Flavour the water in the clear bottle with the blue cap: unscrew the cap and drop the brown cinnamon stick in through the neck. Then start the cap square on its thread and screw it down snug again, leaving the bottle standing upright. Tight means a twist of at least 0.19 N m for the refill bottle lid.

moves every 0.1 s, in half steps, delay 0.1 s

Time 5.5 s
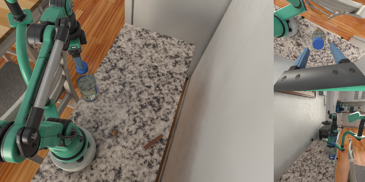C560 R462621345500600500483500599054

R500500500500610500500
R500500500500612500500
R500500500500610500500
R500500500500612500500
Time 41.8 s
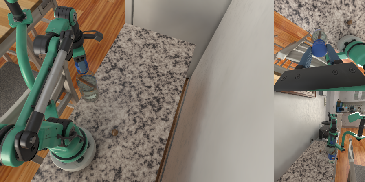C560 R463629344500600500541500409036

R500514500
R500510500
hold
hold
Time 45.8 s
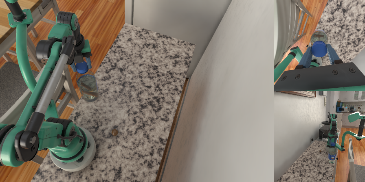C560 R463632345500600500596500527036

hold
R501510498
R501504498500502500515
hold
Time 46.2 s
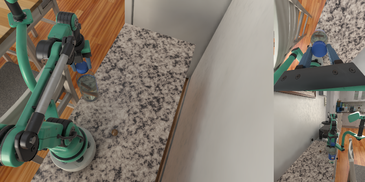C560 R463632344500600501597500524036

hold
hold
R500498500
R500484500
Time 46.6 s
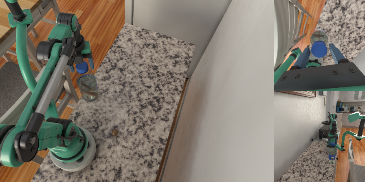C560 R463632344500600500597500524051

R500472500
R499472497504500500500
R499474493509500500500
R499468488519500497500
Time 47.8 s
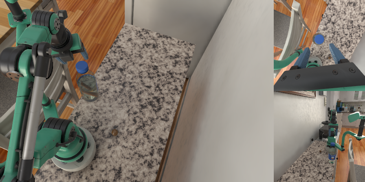C560 R462613339504595530597489522051

hold
hold
hold
hold
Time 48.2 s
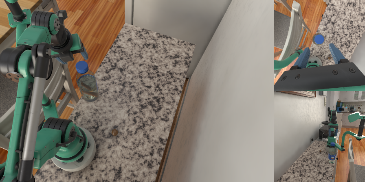C560 R462613339504595531597489522051

hold
hold
hold
hold
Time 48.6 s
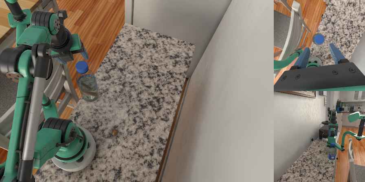C560 R462613339504595531597489522051

hold
hold
hold
hold
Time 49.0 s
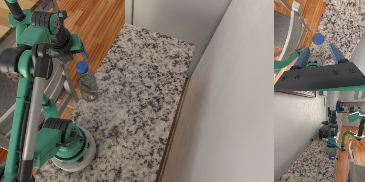C560 R462613339504595531597489522051

hold
hold
hold
hold
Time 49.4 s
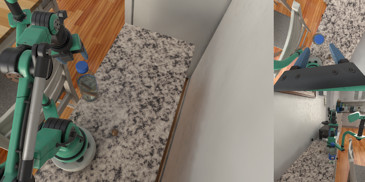C560 R462613339504595531597489522051

done
